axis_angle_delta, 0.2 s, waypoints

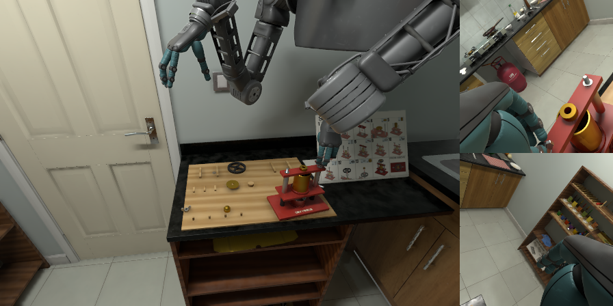R 411 -206 1341, 0 0 -100, 100 0 0, 96, tips 15 -12 123, 21 106 124, 4 106 125, -13 107 122. L 64 30 1062, 0 0 -100, -77 -64 0, 5, tips 15 -38 122, 23 -57 124, 6 -59 124, -10 -41 60. Base. Camera 669 349 1465, -49 -70 -51, -81 58 -2

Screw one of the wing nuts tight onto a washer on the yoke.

right position: 0.0 0.0 0.1
left position: 0.0 0.0 1.5; rotation: 0.00 0.00 1.00 18.2; gripper: 2.9; thumb: 0.0 1.3 0.2; index: 0.0 -1.2 0.1; middle: 0.0 -0.9 0.1; ring: 0.0 0.0 0.5
